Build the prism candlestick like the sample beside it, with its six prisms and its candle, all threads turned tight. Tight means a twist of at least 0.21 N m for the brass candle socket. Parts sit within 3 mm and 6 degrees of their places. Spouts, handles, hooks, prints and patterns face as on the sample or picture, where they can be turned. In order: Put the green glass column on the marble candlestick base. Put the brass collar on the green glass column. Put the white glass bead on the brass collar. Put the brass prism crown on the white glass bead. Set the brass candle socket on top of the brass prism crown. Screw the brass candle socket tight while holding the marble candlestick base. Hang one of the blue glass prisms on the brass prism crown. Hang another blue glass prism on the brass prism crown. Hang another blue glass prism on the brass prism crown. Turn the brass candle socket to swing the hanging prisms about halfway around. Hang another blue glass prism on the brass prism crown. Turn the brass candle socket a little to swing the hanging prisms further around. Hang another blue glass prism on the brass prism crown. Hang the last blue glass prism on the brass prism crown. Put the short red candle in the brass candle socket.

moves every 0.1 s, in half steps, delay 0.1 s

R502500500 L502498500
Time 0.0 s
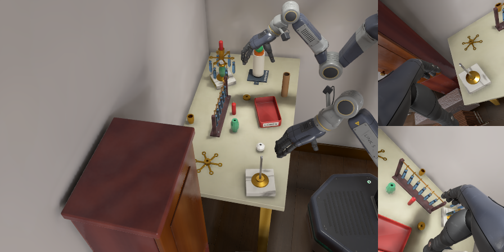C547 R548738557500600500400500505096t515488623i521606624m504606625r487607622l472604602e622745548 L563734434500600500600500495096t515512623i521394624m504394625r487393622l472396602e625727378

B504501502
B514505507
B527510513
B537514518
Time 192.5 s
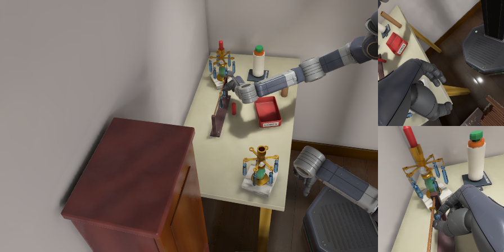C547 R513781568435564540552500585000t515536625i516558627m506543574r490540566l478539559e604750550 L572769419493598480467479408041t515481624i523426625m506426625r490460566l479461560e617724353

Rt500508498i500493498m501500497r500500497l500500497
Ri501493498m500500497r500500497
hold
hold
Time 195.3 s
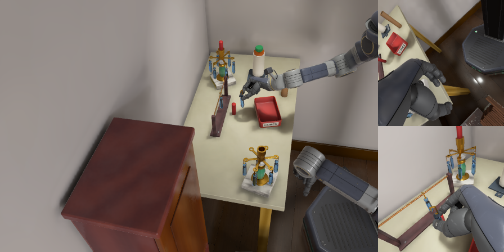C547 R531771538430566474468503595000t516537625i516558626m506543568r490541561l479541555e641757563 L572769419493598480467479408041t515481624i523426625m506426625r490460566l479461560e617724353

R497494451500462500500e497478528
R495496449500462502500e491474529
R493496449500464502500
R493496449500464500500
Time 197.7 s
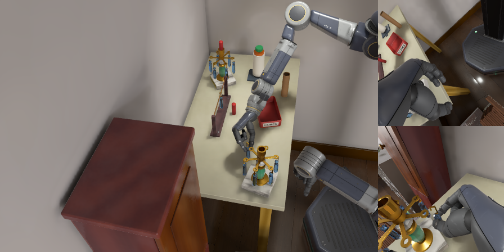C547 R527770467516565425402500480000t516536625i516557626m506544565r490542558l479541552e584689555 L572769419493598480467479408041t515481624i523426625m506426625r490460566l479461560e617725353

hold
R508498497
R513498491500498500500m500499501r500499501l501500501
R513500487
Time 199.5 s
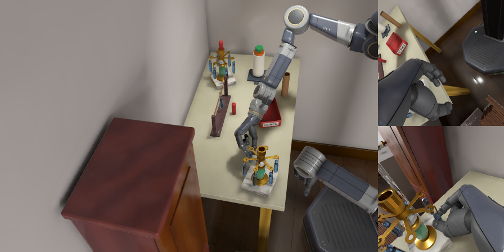C547 R529773464516565425402500479000t516536625i516557626m506543568r490541560l479540555e584693556 L572769419493598480467479408041t515481624i523426625m506426625r490460566l479461560e617725353

hold
hold
Rt500504499i500496499
Rt500499500i500499500
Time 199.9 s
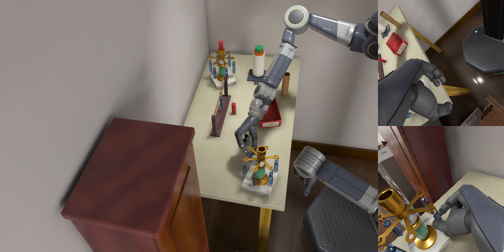C547 R530773464516565425402500479000t515536625i516557626m506543568r490541560l479540555e584693556 L572769419493598480467479408041t515481624i523426625m506426625r490460566l479461560e617725353

Rt500498500i500501500
Rt500497500i500503500
Rt500496500i499504500
Rt500494499i499507499m500500502r500500501l500500501
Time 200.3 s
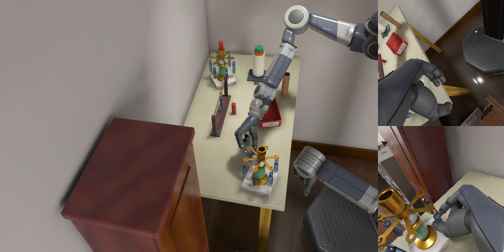C547 R530773464516565425402500479002t515534625i516558626m506544568r490541560l479540555e584693556 L572769419493598480467479408041t515481624i523426625m506426625r490460566l479461560e617725353

Rt500496499i499505499r500500502l500499502
Ri500503499m500500502l500499504
Rm500500502r500500502l500499503
Rt500501500m500500502r500500502
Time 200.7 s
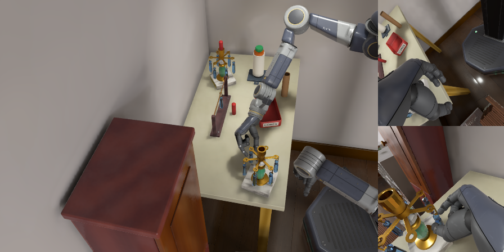C547 R530773464516565425402500479010t515529624i515564625m506544570r490541562l479539557e584693556 L572769419493598480467479408041t515481624i523426625m506426625r490460566l479461560e617725353

Rm500500502l500500501
Rm500500502r500500502
Rm500500502
Ri500499500r500500502
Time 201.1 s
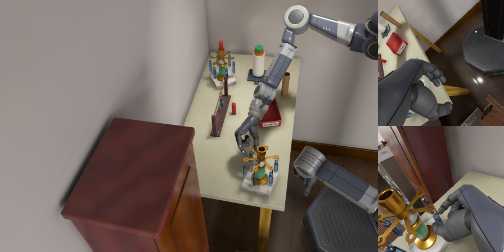C547 R530773464516565425402500479009t515530624i515564625m507543573r490541564l478539559e584693556 L572769419493598480467479408041t515481624i523426625m506426625r490460566l479461560e617725353

Rr500499501
hold
R504498498
R504500496
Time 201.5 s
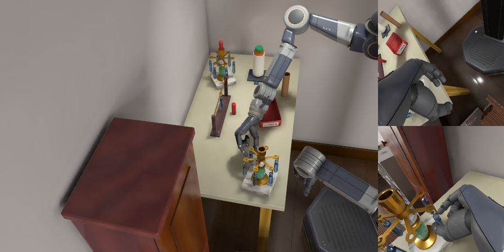C547 R530773464516565425402500479009t515530624i515564625m507543574r490540566l478539559e584693556 L572769419493598480467479408041t515481624i523426625m506426625r490460566l479461560e617725353

hold
R502498498
hold
hold
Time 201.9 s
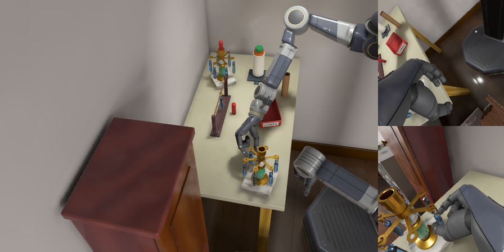C547 R530773464516565425402500479009t515530624i515564625m507543574r490540566l478539559e584693556 L572769419493598480467479408041t515481624i523426625m506426625r490460566l479461560e617725353

hold
Rt500505500i500496500
hold
Rt500505500i500496500
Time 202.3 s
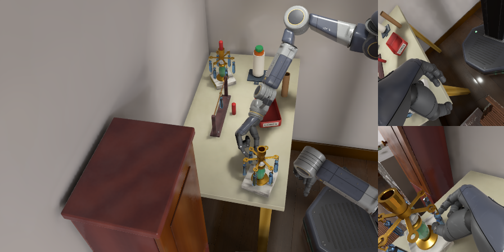C547 R530773464516565425402500479007t515531624i515563625m507543574r490540566l478539559e584693556 L572769419493598480467479408041t515481624i523426625m506426625r490460566l479461560e617725353

Rt500505500i501496500
Rt500505500i501496500
Rt500503500i500499500
Rt500504498i500496498
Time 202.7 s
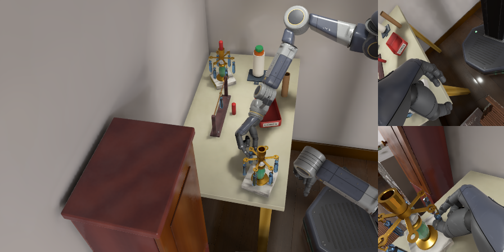C547 R530773464516565425402500479000t515536625i516559626m507543574r490540566l478539559e584693556 L572769419493598480467479408041t515481624i523426625m506426625r490460566l479461560e617725353

Rt501507497i501492497m500500497r500500497l501501498
hold
Rt501507498m500500497r500500497l501501497
Rt500504499i500496499m500500497r500500497
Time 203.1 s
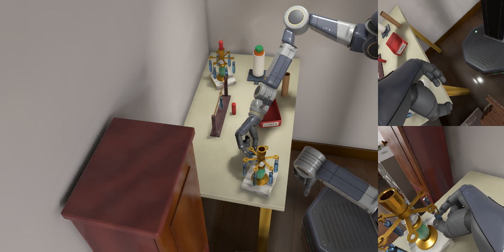C547 R530773464516565425402500479000t515537624i516558625m507544572r490540564l479540558e584693556 L572769419493598480467479408041t515481624i523426625m506426625r490460566l479461560e617725353

Rt500503499m500500497l500500498
Rm500500497r499501498l500500498
R504498500500506500500
R504498500500516500500
R504498502500516500500
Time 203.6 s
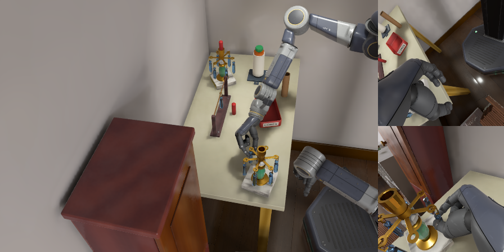C547 R530773464516565425402500480000t515537624i516558625m507544568r490540560l479540555e585695558 L572769419493598480467479408041t515481624i523426625m506426625r490460566l479461560e617725353

R504498502498508502500
hold
R500500500500500500500
hold
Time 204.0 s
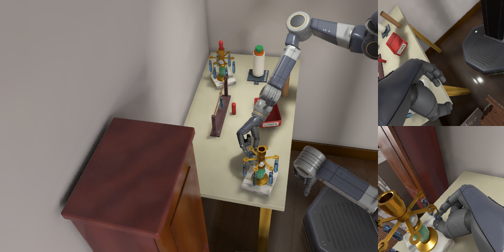C547 R530773464509564424401500488000t515536624i516558625m507544567r490541560l479540554e590706564 L572769419493598480467479408041t515481624i523426625m506426625r490460566l479461560e617725353

hold
hold
R504498500t500502500i500498500
Rt501500500i500499500
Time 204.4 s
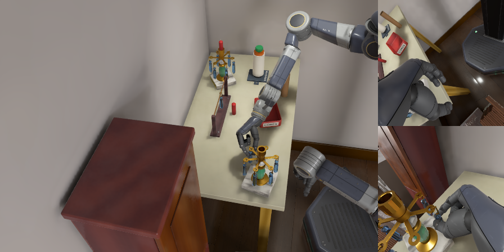C547 R530773464509564424401500488000t515536624i516558625m507544567r490541560l479540554e589705563 L572769419493598480467479408041t515481624i523426625m506426625r490460566l479461560e617725353

Rt500499500i500501500
Rt500497500i500503500
Rt500496500i500504500
Ri499504500
